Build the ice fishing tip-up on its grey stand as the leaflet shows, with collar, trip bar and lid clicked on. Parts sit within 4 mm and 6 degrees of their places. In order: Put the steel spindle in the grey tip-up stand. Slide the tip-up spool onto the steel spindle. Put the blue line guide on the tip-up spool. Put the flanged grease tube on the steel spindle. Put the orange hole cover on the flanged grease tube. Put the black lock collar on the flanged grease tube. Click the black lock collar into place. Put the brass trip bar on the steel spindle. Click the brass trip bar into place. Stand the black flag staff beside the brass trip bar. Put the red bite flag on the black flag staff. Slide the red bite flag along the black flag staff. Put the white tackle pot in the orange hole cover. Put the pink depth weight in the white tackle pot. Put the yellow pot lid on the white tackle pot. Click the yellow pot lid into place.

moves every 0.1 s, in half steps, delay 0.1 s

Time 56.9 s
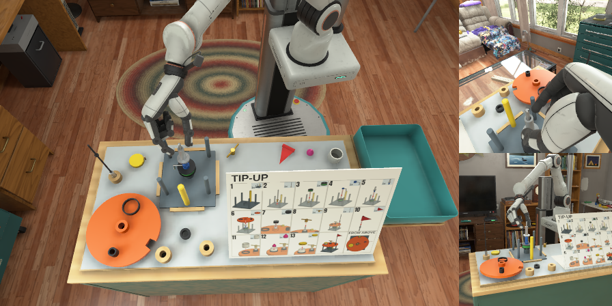C561 R464673354532579448415500448020t521537676i521596678m509562605r486558594l470556584e545577461

R489448509502504502500t500494500
R488464499502506502500
R485474490504510502500
R480478484504512502500
R475486477504512502500
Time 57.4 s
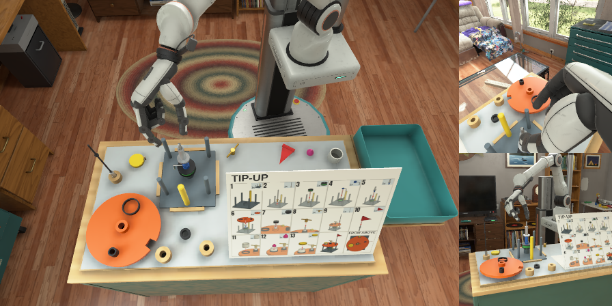C561 R459660353527581448411501455032t521529676i522604678m509562605r486557594l470556584e549575463

R468500471504512504500
R464514464504512504500
R457524457502514504500
R452538451502514504500
R449548444502512502500
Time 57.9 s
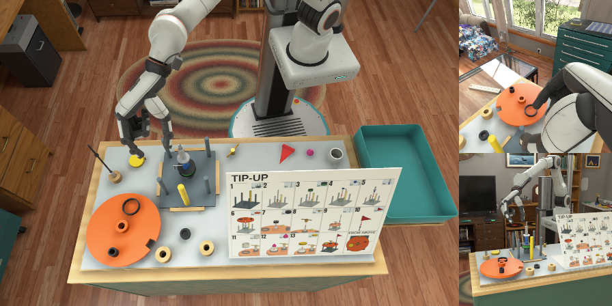C561 R448663344521584449407501464032t521529676i522604678m509562605r486557594l470556584e543579457

R447554444502512502500
R449558445502510504500
R452558449502510504500
R454554453500510504500
R459550456500508504500
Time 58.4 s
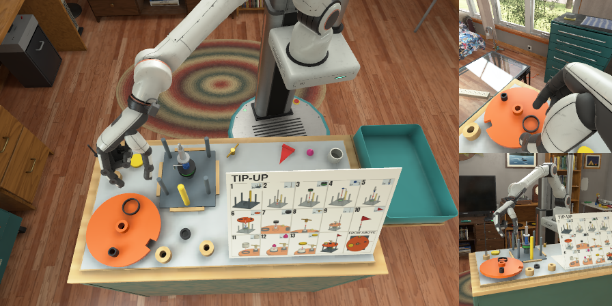C561 R434678328516586451404502473032t521529676i522604678m509562605r486558594l470556584e530594442

R461550462500508504500
R464546466
R468544467500506502500
R474542469500506502500
R481542472500506502500
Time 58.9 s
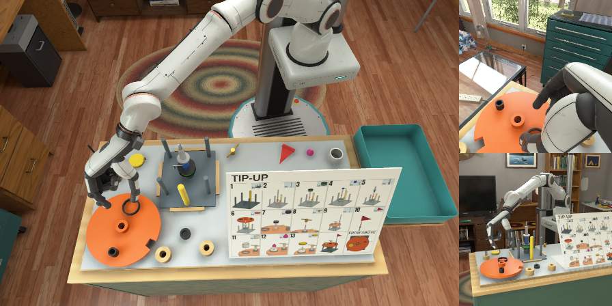C561 R422691316512587452402501478032t521529676i522604678m509562605r486558594l470556584e520615430

R489542477
R496540480
R501524490
R504506502
hold
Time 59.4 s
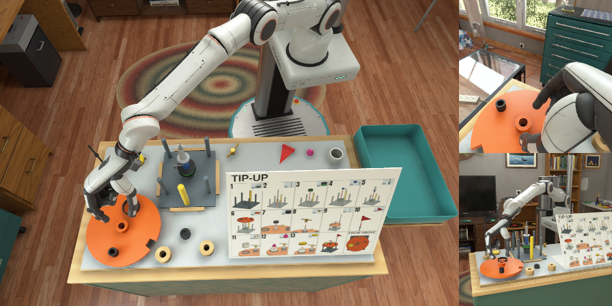C561 R420699311511587452402501480032t521529676i522604678m509562605r486557594l470556584e518624426

hold
R504514498
R505524489
R506532485
R507528487
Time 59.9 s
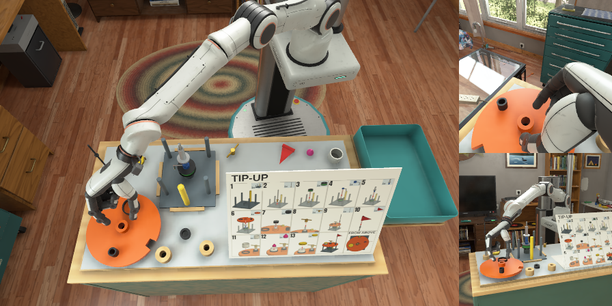C561 R420703308511587452402501480032t521529676i522604678m509562605r486557594l470556584e518628424

R507524491
R507518495
R506508501
hold
hold
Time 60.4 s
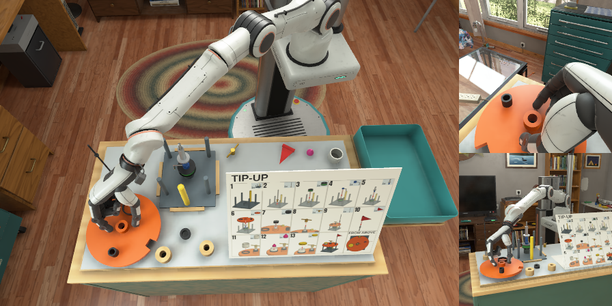C561 R421707306511587451402501480032t521529676i522604678m509562605r486557594l470556584e518632423

Rt500503500i500498500
Rt500505500i500496500
Rt500505500
Rt500504500i500496500
Rt500501500i500499500
Rt500509498i500491498m500500498r500500498l500500498
Rt501518496i502483496m500500495r500500496l500500496
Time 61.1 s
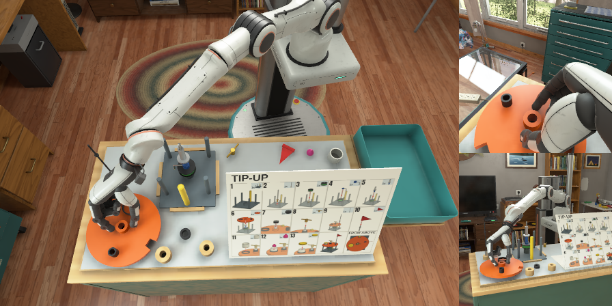C561 R421707306511587451402501480024t522535676i522599678m509562605r486557594l470556584e518632423

Rt502523494i503478494r500500496l501501496
Rm500500495r500500496l501501496
Rt501519495i502481495m500500496r500500496l501501497
Rm500500496r500501496l500501497
Rt501520495i502480495m500500496r500501496l500501497
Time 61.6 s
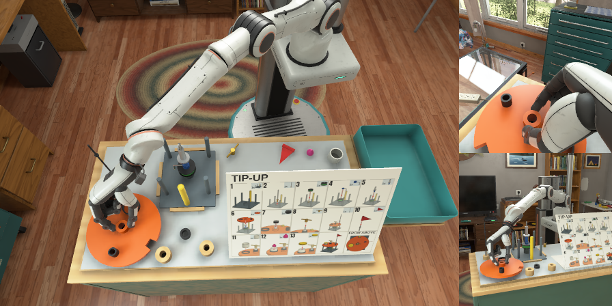C561 R421707306511587451402501480013t522542675i522592677m509562597r486558586l470557577e518632423

Rm500500496r500501496l500501497
Ri503479494m500500496r499501496l500501497
Rm500501496r499501497l500501497
R505496505
R505476505t502521494m500502498r500502498
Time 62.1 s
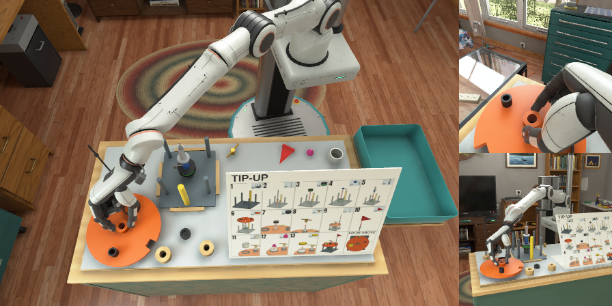C561 R421707306511587451402501480014t522542676i522592677m509563590r486559581l469559573e518632423

R505450507
R509424511500504502500
R516414518500508500500
R523410524500512500500
R528412529500514500500
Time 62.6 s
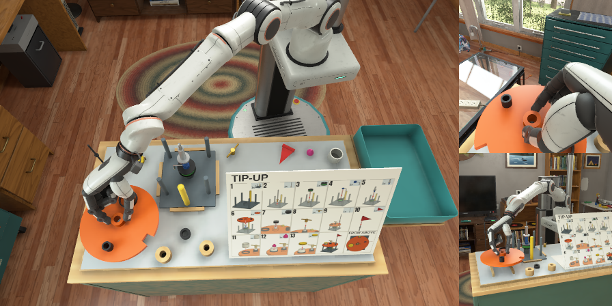C561 R423691308508587451401500484014t521542676i522592677m509564589r486560580l469559572e520622425

R534414530500516500500
R536414532502520500500
R536416536502522500500
R539420538502522500500
R541426542502522500500
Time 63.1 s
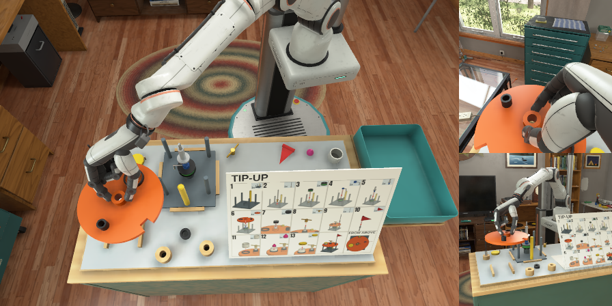C561 R431668316499586450400500503014t521542676i522592677m509564589r486560580l469559572e531602431

R543436543502524498500
R545452543500526498500
R546464545502528500500
R548476547502530500500
R552484550502530498500
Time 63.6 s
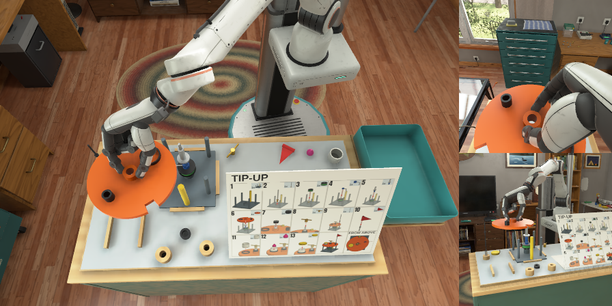C561 R441654327486586451404500527014t521542676i522592677m509564589r486560580l469559572e544588438

R554498552502532498500
R557506556502534498500
R559508556502536498500
R559504558502538500500
R559500558502538500500
